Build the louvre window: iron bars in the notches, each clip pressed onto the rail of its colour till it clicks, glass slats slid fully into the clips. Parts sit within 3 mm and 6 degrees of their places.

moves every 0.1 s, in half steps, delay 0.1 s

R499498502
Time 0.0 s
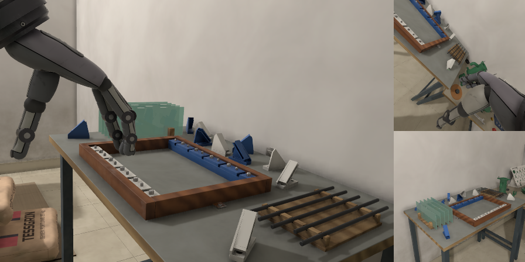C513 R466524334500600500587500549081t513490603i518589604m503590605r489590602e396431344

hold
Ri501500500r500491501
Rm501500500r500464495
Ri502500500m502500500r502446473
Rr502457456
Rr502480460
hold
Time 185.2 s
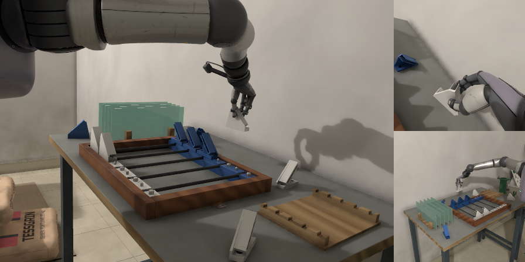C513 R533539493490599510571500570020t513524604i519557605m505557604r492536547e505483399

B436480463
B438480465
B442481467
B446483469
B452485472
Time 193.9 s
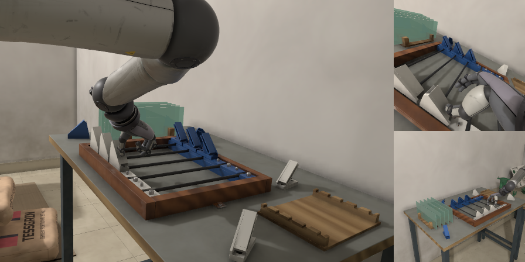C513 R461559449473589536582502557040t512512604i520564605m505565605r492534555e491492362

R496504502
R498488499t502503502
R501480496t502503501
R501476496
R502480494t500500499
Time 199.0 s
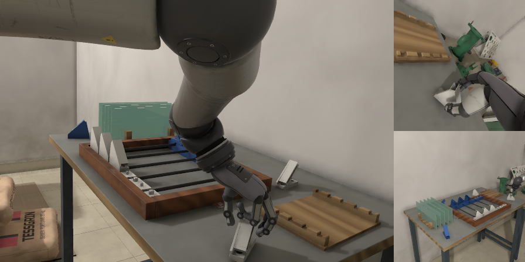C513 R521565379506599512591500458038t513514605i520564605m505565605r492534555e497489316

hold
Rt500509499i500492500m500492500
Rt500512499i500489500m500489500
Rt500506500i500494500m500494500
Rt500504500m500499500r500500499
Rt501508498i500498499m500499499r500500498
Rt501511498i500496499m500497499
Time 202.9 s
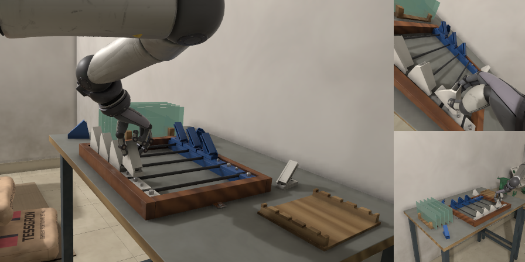C513 R463554434492599510582501557018t513524604i520555605m506556605r492536548e491484360

R496506502487494500500
R497506503487494500500
R497506503488494498500
R499508502491496498500
R497512500
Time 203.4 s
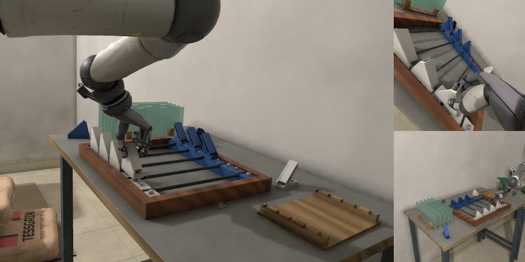C513 R463555434492600501579506560018t513524604i520555605m506556605r492536548e490484362

R497514500497500500500
R497512500
R498508499
hold
Rm499496499r500501499
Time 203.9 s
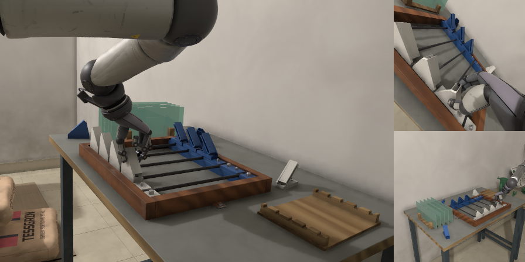C513 R462558434492600499579507561018t513524604i520555605m505556605r492536547e490484363

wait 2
Rt500505499i500498500m500498500
Rt500499500i500500501m501500500r500499501
Rt500498500i500501500m501501500
Rt500497500i500503500m500503500
Rt500497500i500504499m500504500
Rt500493500i500508500m500508500r500499502
Rt500493500m500506500r500499504
Ri500505500r500498505
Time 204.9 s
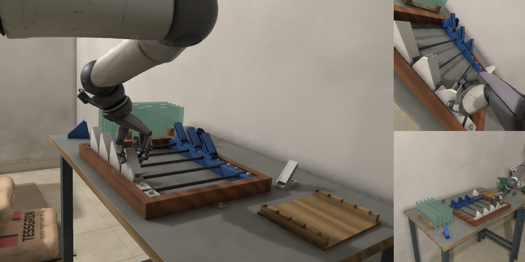C513 R463558434492600499579507561028t513520604i520560605m505561605r492535548e490485363

Rr500499505
hold
R498498499502500501500r500500502
R501496496507500503500
R505496491515502507500r500500501
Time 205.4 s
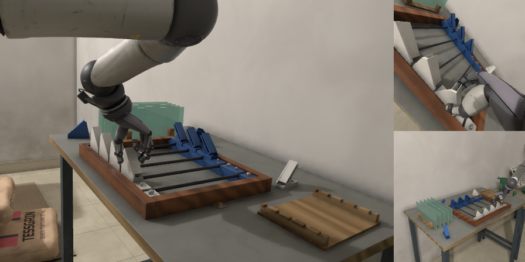C513 R463558434492600500579507561038t512514604i520565605m505565605r492534554e490485363

R506496489518504509500
R507496488518504509500
R506494489518504509500
R506494489518504509500
R505496491518504509500
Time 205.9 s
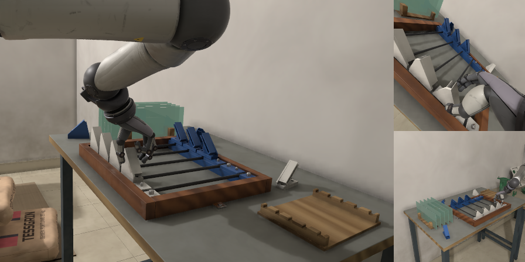C513 R464557432486598512580504559038t512514604i520565605m505565605r492534555e493486356

R505496491518502509500
R506496489518502509500
R506496489518504509500
R506496489518504509500
R509496495518504509500
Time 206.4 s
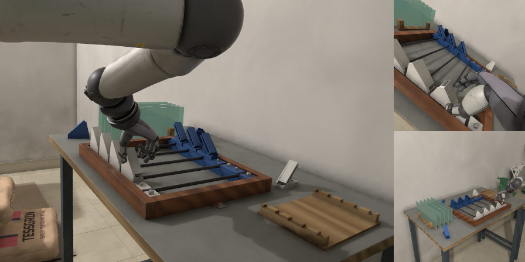C513 R466557431479594526582502558038t512514604i520565605m505565605r492534555e496488348

R518498499517502508500
R525502507512502504500
R530510514
R522518518
R510524516
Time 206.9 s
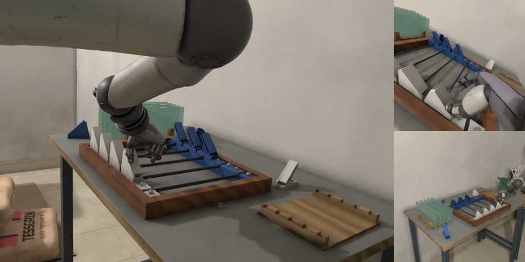C513 R470557431475590536583500556038t512514604i520565605m505565605r492534555e498490342

R498526512
R492532509
R491532511t503501501
R490530512t505501501
R489528514t508501502
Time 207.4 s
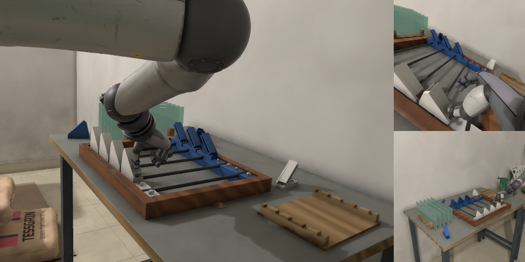C513 R472560432475590537582500557038t506514603i520565605m505565605r492534555e497492343

Rt511501502
R491518511t515501503
R494504508t517502502
R495490503t519502502
R496474502t520503501
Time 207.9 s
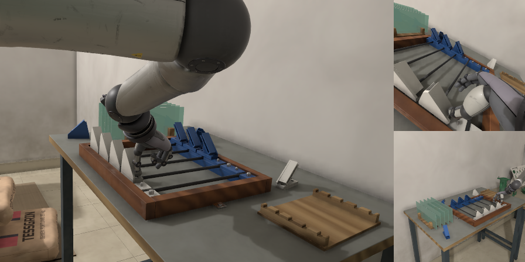C513 R472560432474590535582501557039t504513604i520565605m505565605r492534555e497491343

R498466499t521503501
R500472497
R501482496t501501500
Rt491499499
Rt489499499
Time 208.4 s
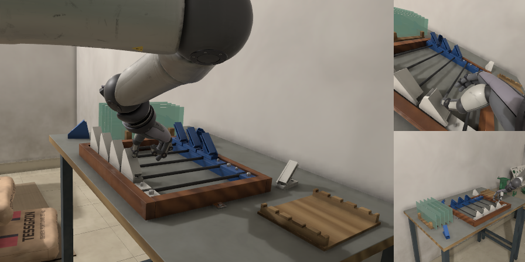C513 R472555432475590536583500557037t523516605i520565605m505565605r492534555e498489341

Rt491499499
hold
Rt498499500
hold
hold
R497482500
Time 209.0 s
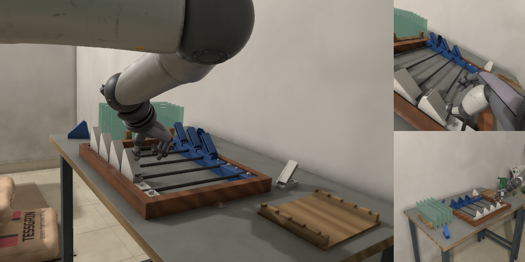C513 R472555432475590536583500556038t513514604i520565605m505565605r492534555e498489340

R497462500
R497442500
R497434500e501478486
R497436500
R498448499
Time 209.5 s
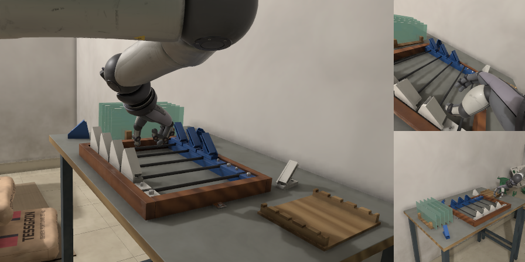C513 R472545432475590536583500556038t513514604i520565605m505565605r492534555e498486339

R498468499
hold
hold
hold
hold
B502501500
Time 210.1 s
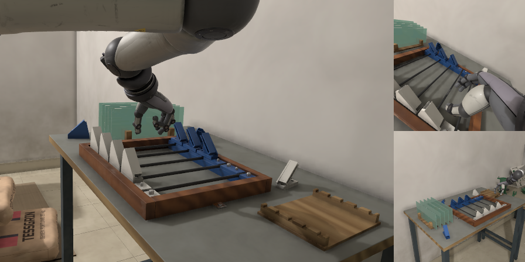C513 R472540432475590536583500556038t513514604i520565605m505565605r492534555e498483337

B508505500
B517510500
B526516500
B533521500
B540525500
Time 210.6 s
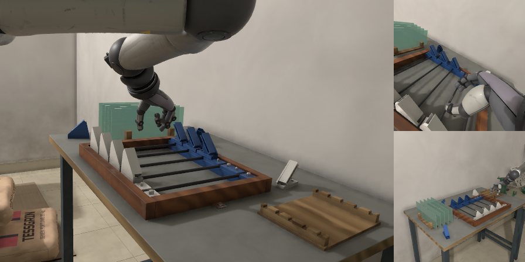C513 R473540441475590537583500556038t513514604i520565605m505565605r492534555e498483345

B546528500
B551531500
B554533501
B556534501
B557535500
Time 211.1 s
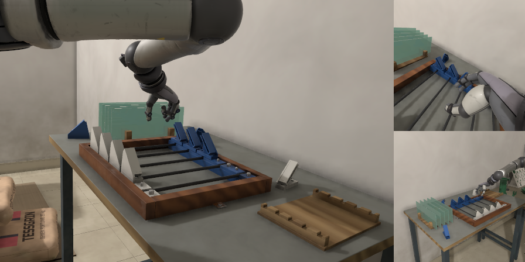C513 R473540473475590536583500556038t513514604i520565605m505565605r492534555e499483375

B557535500
B555534500
B551531500
B546528500
B540525501
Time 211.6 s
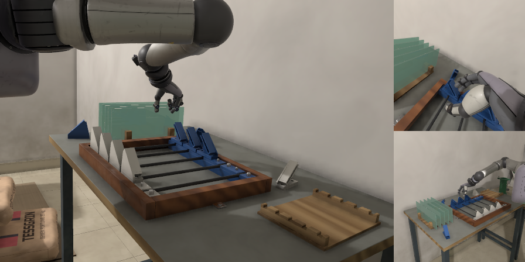C513 R474540512475590536583500556038t513514604i520565605m505565605r492534555e500483417

B534521501
B527516500
B518511500
B509506500
hold
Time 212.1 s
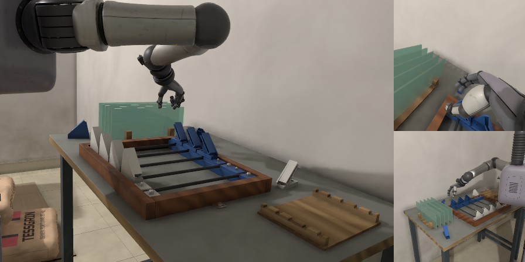C513 R474540527475590536583500556038t513514604i520565605m505565605r492534555e500483432

hold
hold
hold
hold
hold
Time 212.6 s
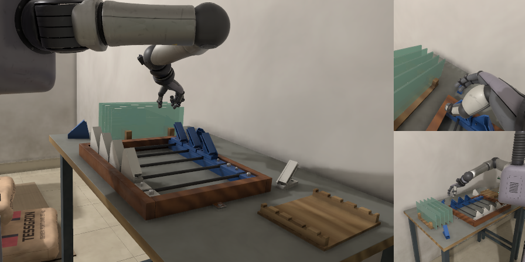C513 R474540526475590536583500556038t513514604i520565605m505565605r492534555e500483432

hold
R502500501501488496500
R505502507500476490500
R516504513500460484500
R526506516498450480500
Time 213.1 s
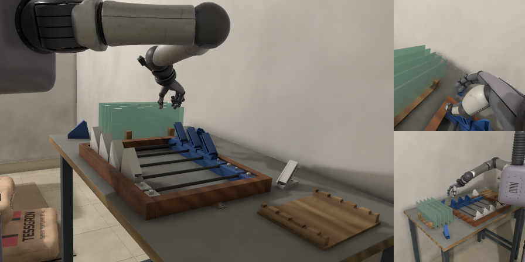C513 R475540527475591533575496566038t513514604i520565605m505565605r492534555e500483431

R533508519496442476500
R536506522497438475500
R536508522497436475500
R538508520497436475500
R538506520497440475500e494478523
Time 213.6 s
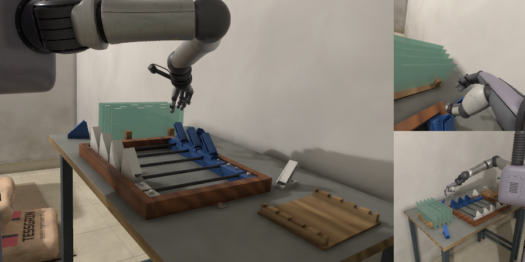C513 R484543531480596519535489593038t513514604i520565605m505565605r492534555e499479432

R538504520500442474500e496492525
R535506520500442474500e498514524
R535508520500440474500e501536521
R535508520499438476500
R533508519497436475500
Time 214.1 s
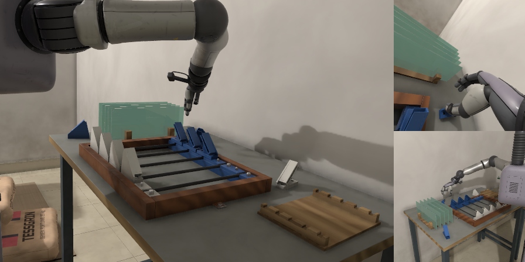C513 R492545535490599512494487599038t513514604i520565605m505565605r492534555e499480436

R533508519497436475500
R532508518499438476500
R530510517499442476500
R527512514499448479500
R522516510499458482500
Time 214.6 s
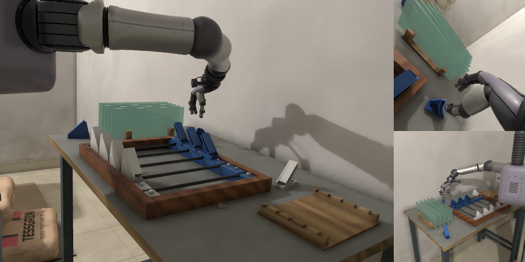C513 R501547539505600509445495583038t513514604i520565605m505565605r492534555e497489447

R518520509498468486500
R511522506500478490500
R505518504499488494500
R500514500
hold
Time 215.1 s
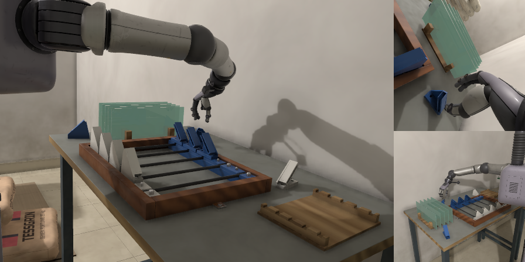C513 R504552541510599509432500573038t513514604i520565605m505565605r492534555e494492453

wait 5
R498496499
R497496497
hold
hold
hold
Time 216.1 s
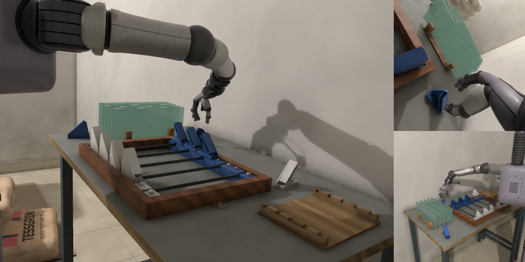C513 R504552540510599509432500573038t513514604i520565605m505565605r492534555e494493453

R501514506501504498500
R502530510501510498500
R504544511500510500500
R504548511500508500500
R502544507
